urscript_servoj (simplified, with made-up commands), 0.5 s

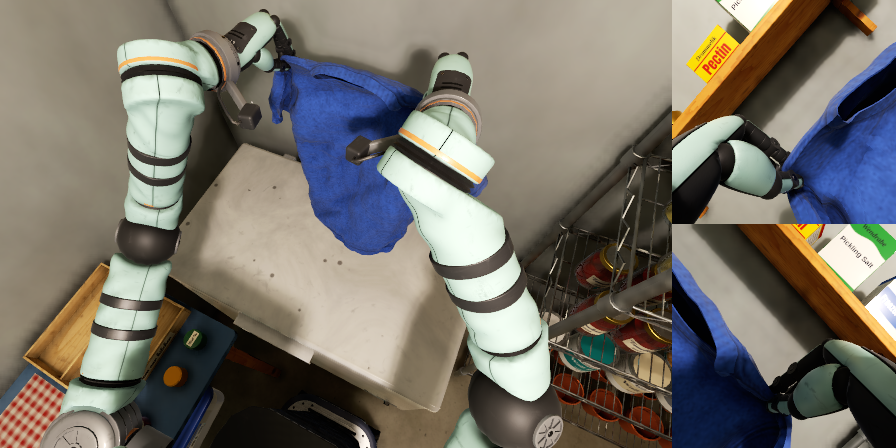R joints 112 33 -34 64 70 -101 67, 628 -70 639, 56 5 -83, 83 6 56, 0, tips 10 33 105, 19 42 105, 1 42 106. L joints 104 37 -17 69 67 -107 57, 628 161 641, 56 -5 -82, -82 7 -57, 0, tips 13 -32 105, 18 -43 106, 2 -38 105. Torso joints 277. Base. Camera 262 -120 966, 40 27 -88, 42 -90 -8
right: servoj([1.9607, 0.5813, -0.5901, 1.1115, 1.2132, -1.7708, 1.1771])
right: rq_move(255)
right: set_thumb([0.010, 0.033, 0.105])
right: set_index([0.019, 0.042, 0.105])
right: set_middle([0.001, 0.042, 0.106])
left: servoj([1.8089, 0.6461, -0.2933, 1.2084, 1.1723, -1.8714, 0.9939])
left: rq_move(255)
left: set_thumb([0.013, -0.032, 0.105])
left: set_index([0.018, -0.043, 0.106])
left: set_middle([0.002, -0.038, 0.105])
set_torso([0.277])
set_base([0.000, 0.000, 0.0000])

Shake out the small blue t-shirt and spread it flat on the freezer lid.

right: servoj([1.6187, 0.7147, -0.6366, 1.7590, 1.2328, -1.9668, 1.5908])
right: set_thumb([0.015, 0.057, 0.096])
right: set_index([0.016, 0.028, 0.099])
right: set_middle([0.004, 0.032, 0.101])
left: servoj([1.3838, 0.7181, -0.2621, 1.8372, 1.2237, -2.0381, 1.3108])
left: set_thumb([0.015, -0.054, 0.095])
left: set_index([0.016, -0.028, 0.099])
left: set_middle([0.005, -0.031, 0.101])
set_torso([0.278])
set_base([0.000, 0.000, -0.0003])
